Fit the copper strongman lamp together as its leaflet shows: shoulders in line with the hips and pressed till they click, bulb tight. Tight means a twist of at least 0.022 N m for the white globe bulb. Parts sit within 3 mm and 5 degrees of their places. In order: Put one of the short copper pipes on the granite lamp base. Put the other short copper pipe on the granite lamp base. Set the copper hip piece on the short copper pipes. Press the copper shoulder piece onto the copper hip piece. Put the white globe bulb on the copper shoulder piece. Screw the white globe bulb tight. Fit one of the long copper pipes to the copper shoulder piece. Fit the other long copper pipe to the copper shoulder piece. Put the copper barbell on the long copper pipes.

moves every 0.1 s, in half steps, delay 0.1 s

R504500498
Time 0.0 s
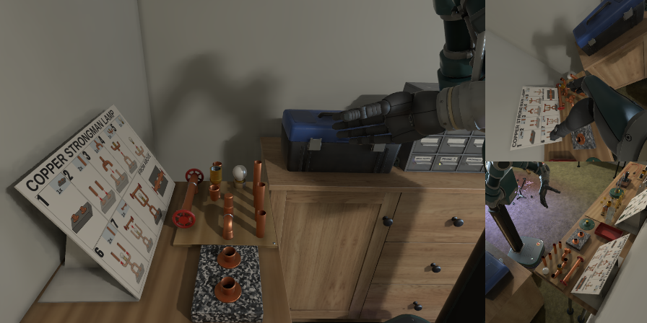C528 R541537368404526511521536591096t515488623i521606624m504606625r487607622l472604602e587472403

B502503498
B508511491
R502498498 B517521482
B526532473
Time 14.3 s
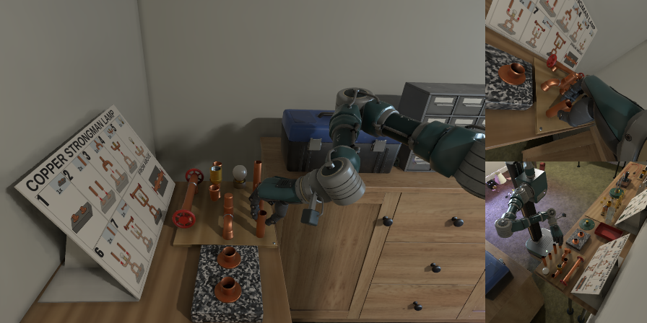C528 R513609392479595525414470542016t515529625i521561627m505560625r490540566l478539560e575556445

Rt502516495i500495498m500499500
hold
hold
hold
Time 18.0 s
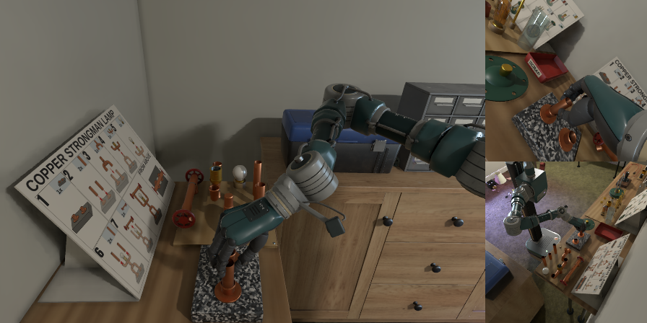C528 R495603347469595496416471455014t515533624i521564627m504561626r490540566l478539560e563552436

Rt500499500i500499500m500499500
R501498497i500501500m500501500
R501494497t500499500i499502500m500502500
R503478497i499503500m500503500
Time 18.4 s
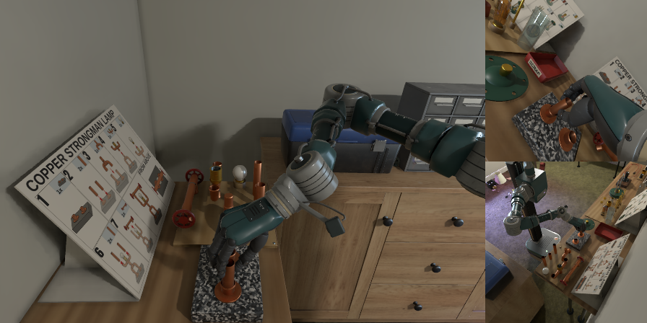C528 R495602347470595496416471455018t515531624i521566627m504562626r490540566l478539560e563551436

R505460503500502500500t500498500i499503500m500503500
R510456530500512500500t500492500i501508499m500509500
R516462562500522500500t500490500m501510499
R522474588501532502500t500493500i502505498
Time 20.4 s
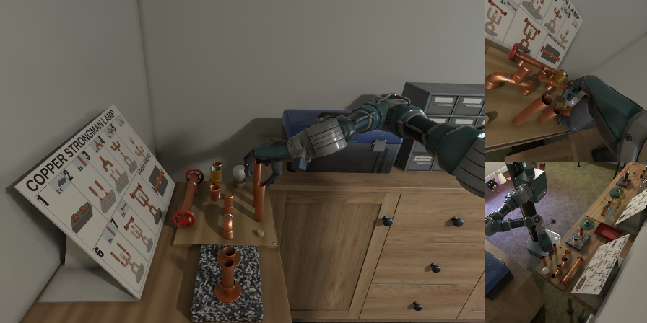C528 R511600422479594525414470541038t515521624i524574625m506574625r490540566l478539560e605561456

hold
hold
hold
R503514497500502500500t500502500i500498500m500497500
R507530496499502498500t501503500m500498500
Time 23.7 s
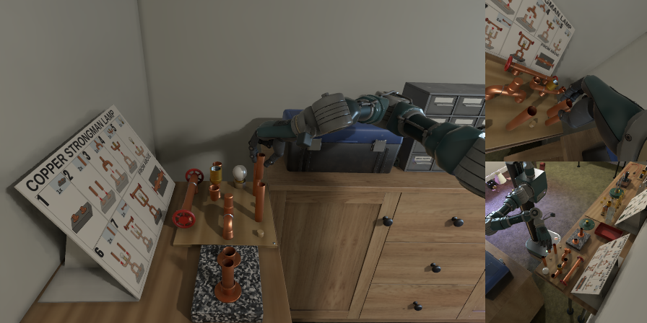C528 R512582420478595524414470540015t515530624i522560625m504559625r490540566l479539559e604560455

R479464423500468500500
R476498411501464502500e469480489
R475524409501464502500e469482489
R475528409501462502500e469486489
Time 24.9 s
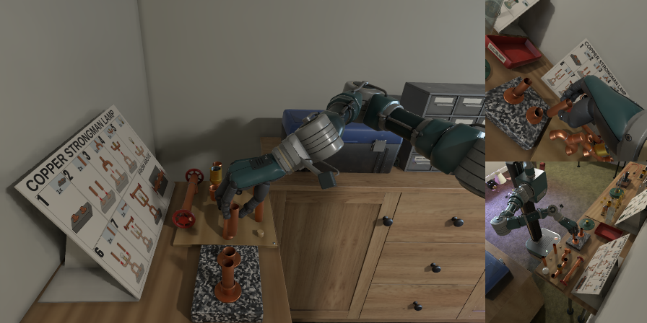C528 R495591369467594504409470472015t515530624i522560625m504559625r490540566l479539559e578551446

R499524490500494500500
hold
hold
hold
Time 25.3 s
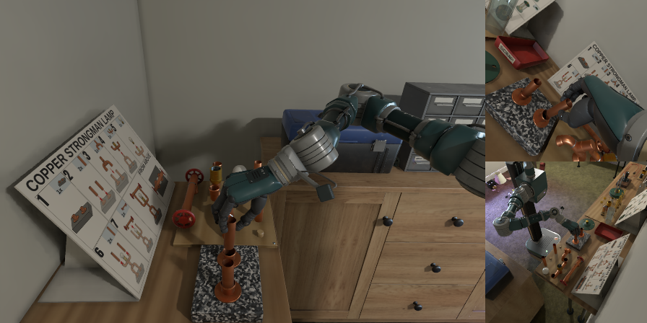C528 R495595367467594502410470468015t515530624i522560625m504559625r490540566l479539559e576553445

R497506497500500494500
R493514498498500488500
R495520497499500490500e491492492
R499520498e497496497
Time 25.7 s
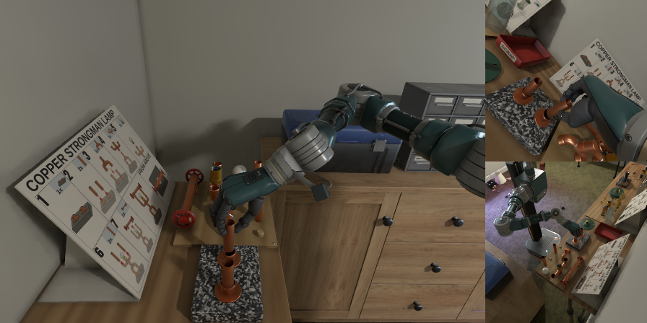C528 R494597367472596502409474468015t515530624i522560625m504559625r490540566l479539559e575552444

R503520497
R504522499
R502522499
R502518499
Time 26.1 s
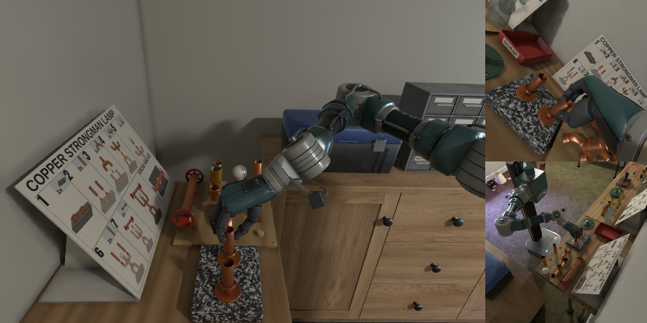C528 R494601366473596502408475468015t514530624i522560625m504559625r490540566l479539559e574552444

R501512497
hold
Rt501503501i498498500m500501500
Rt502504502i497497500m500502500
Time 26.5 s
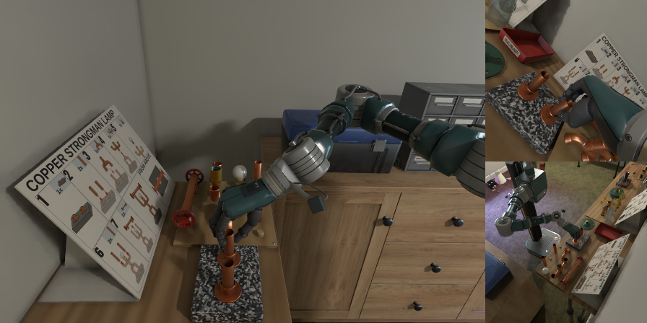C528 R494603366473596502409475468015t514530624i522560625m504559625r490540566l479539559e574553444

Rt502506502i497496500
Rt501504500i499497500
R502498499t500501498i501499499m500499500
Rt500500498i501500499m500499500
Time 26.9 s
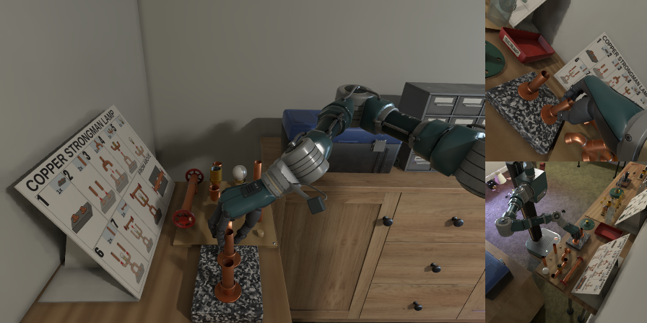C528 R494604366473596502409475468018t514528626i519562627m504561625r490540566l479539559e574553444

R502496499t500499498i501501499m500501500
R502484499t500499499i501502500m500502500
R504464499t500498499i501503500m500503500
R502454518500506500500t501492500i501509500m500511500
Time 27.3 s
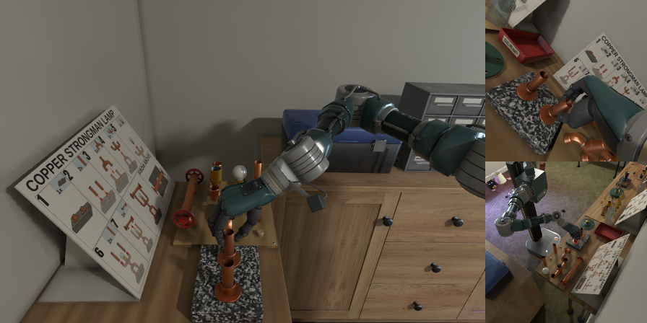C528 R494602367473596502409475468021t514527624i521563626m504562625r490540566l479539559e574553444

R499460551498514501500i502509500m501511500
R498468585497520503500t501495501m502509500
R499476603497524505500t501499500
R499482608497526505500
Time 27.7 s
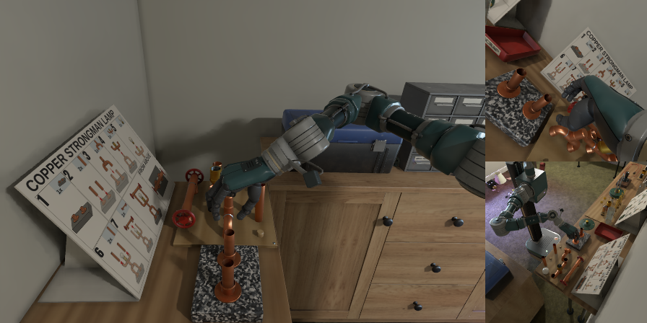C528 R493594379472596503406473478038t515519625i523573626m505573625r490540566l479539559e580553447

R498484604497526505500
R498496585497520503500i501500500
R499512555499514503500
R500520525
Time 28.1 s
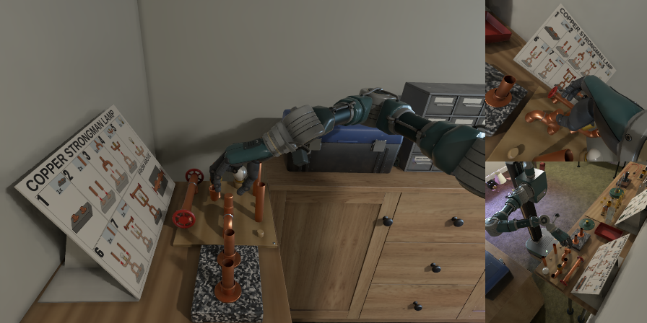C528 R493592398470595505405470494038t515520624i524573626m506574625r490540566l479539559e592557453

hold
R502502499
hold
hold
R503516497t500504500i500496499m500496500
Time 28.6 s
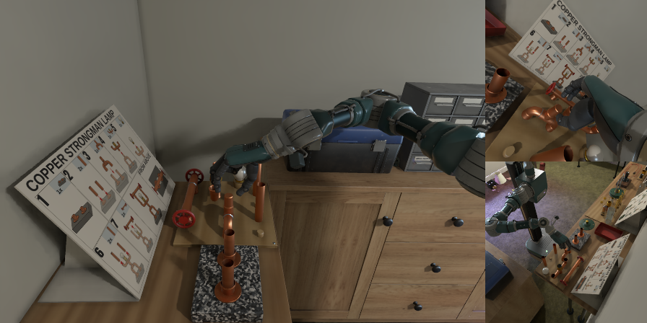C528 R492595400470595506405470496038t515520624i524573626m506574625r490540566l479539559e594558453

R503532495t500510499i499493499m500495499r500500499l500500499
R503540497t500501500i500497500m500498500r499500500l501500500
R501534497t500505499i500497499m500497499r500501500l501500500
R503520497t500498500i500502500m501500500r500500501l500500501
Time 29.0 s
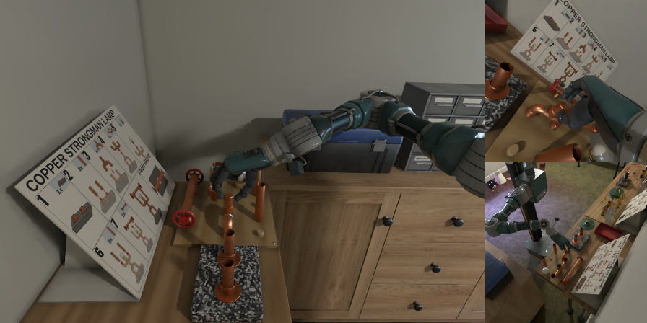C528 R492600400470595506405470496027t515526624i523568625m506570625r490540566l479539559e594559453

hold
Rt500498501
R502498499
hold
hold
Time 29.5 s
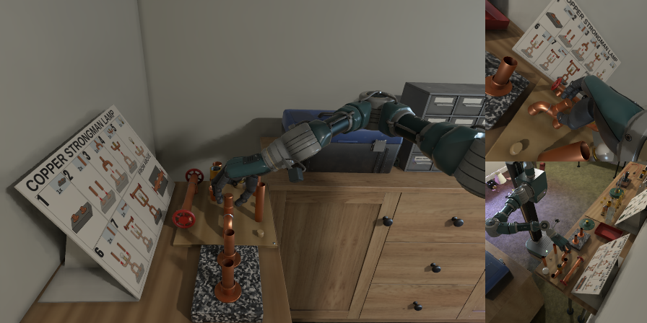C528 R492603400470595506405470496030t515524624i523569625m507569625r490540566l478539560e594559453

Rt501507500i498493500m497493500
Ri498492501m497491501
Ri498492500m498491500
Rt500504500i499495500
Rt500506500i499492499
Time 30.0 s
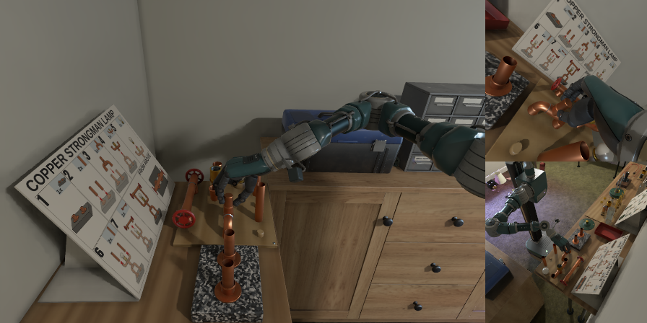C528 R492603400470595506405470496018t516529625i522563626m504561626r490540566l478539560e594559453

Rt500508499i499489498
Rt500509498i499486496m500498500
Rt501511497i499485495m500497500
Rt501513495i499487495
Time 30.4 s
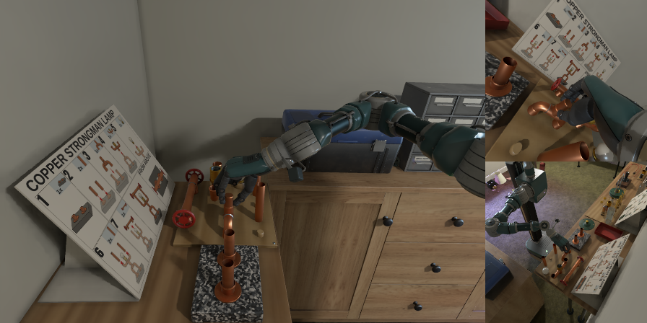C528 R492602400470595506405470496016t515529625i521561627m504560625r490540566l478539560e594559453

Rt501515494i499489496
hold
hold
hold
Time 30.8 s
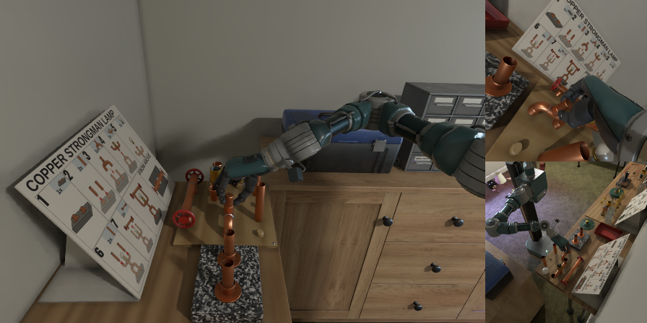C528 R492603400470595506405470496015t515529624i521561626m504559626r490540566l478539560e594559453

R503476497
R503450497
R501416497e504484499
R502396493e497478499
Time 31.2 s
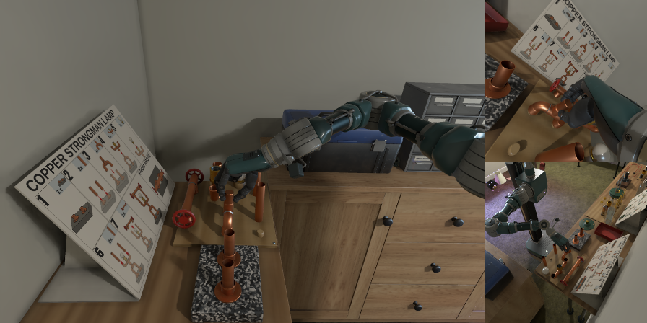C528 R493597400470595506405470496015t514530624i521561626m504559626r490540566l478539560e594558453

R504388473e484474495
R507398449e463468484
R508424420e449464479
R507450397501500502500e438458470
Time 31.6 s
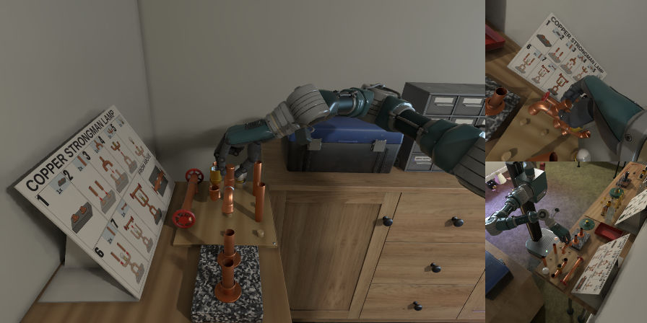C528 R493578396470595506405470495015t514530624i521561626m504559626r490540566l478539560e590553452

R509478384e431458461
R510490381e426460452
R511496383e426462446
R509500390e429468441
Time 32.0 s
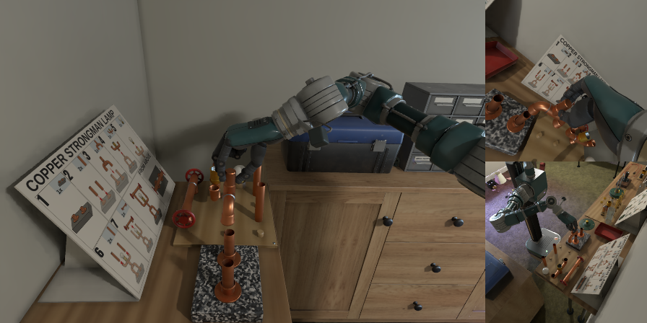C528 R494572374469595506405469495015t514530624i520561626m504559626r490540566l478539560e575544443

R508514420e448486456
R506524452499500503500e471498476
R505520482
hold
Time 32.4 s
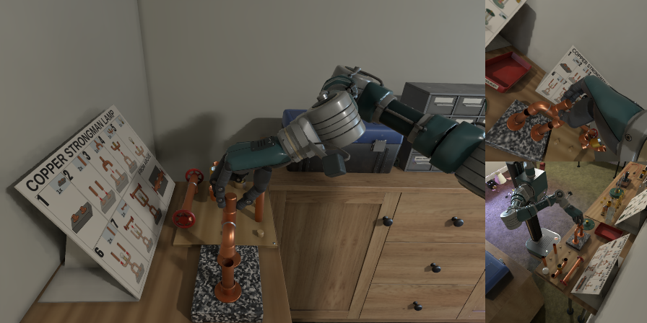C528 R495575357469595506405469495015t514530624i520561626m504559626r490540566l478539560e564540434

hold
hold
R498504494501500491500
R494514494501500485500
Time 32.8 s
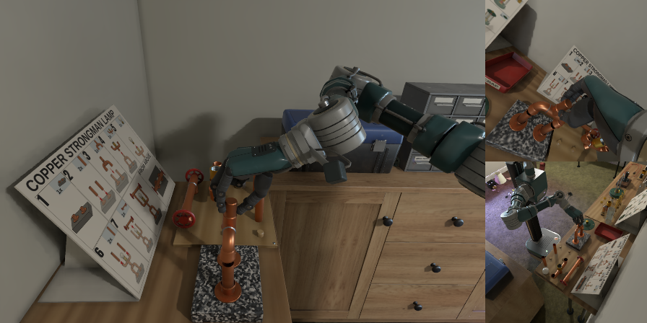C528 R495576357468595506405468496015t514530624i520561626m504559626r490540566l478539560e564540434

R494522496
R499524498501500496500
R504526499
R504522499
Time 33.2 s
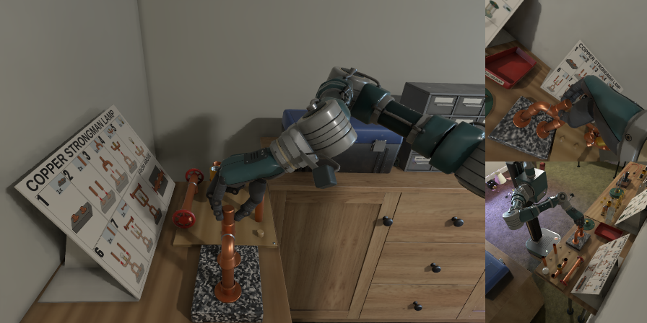C528 R494580356475597506403475495015t514530624i520561626m504559626r490540566l478539560e562541432

R504514499
hold
hold
Rt500501501i500499500m500500499
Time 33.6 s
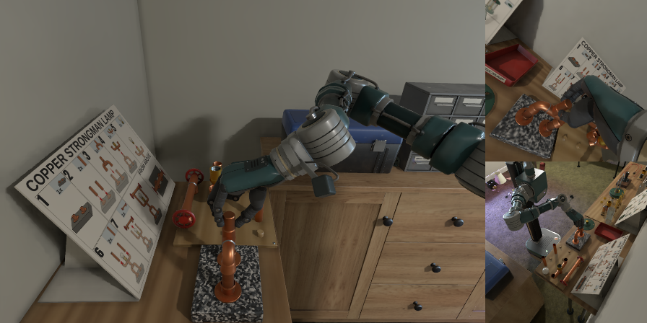C528 R494583356475597506403475495017t514529624i521562627m504559626r490540566l478539560e562542432

Rt500499500i500499500m500499500
R501498497i500501500m500501500
R501494497t500499499i500501499m500502500
R501478497t500499500i499502500m500503500
R501462504t500498500i499503500m500503500
R496468535500502500500t501492500i500510500m500511500
